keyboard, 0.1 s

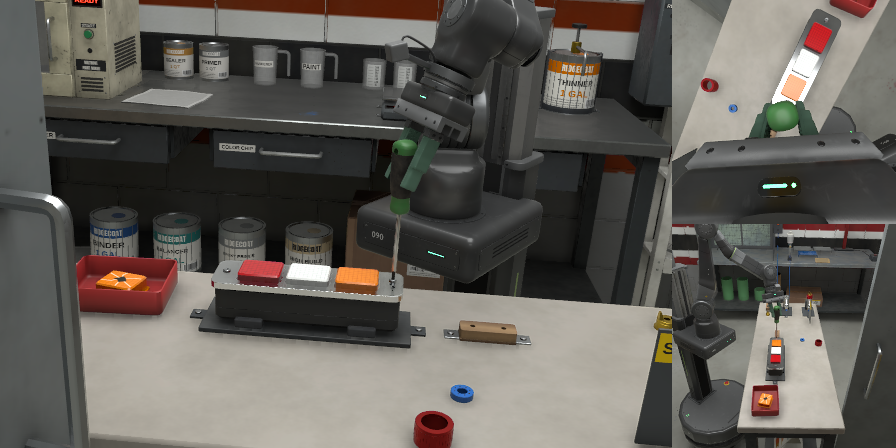R 104 312 1007, -37 91 -17, -43 -1 90, 33. Base. Camera 546, 2 36 93, 100 -5 0

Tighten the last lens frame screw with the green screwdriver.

> e12 x10
